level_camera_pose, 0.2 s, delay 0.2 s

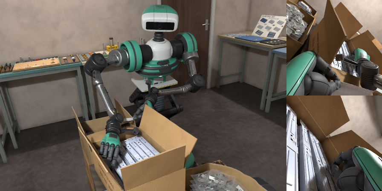R -162 612 731, -22 74 -64, 23 -60 -77, 0, tips 21 65 112, 21 74 127, 6 44 74, -10 41 66, -22 39 60. L -71 560 1017, -80 21 -56, -59 -11 80, 0, tips 15 -43 124, 17 -52 126, 7 -45 63, -10 -43 56, -22 -42 51. Base. Camera 1483, -2 40 92, 100 5 0
R460653433478574436523440423000t500500500i500500500m500500500r500500500l500500500 L482640504420521444441489580000t500500500i500500500m500500500r500500500l500500500 B500500500

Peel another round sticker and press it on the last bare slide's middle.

Rt499495503i500502500l500500499 Lt503476489i505527486r500501501l501500501
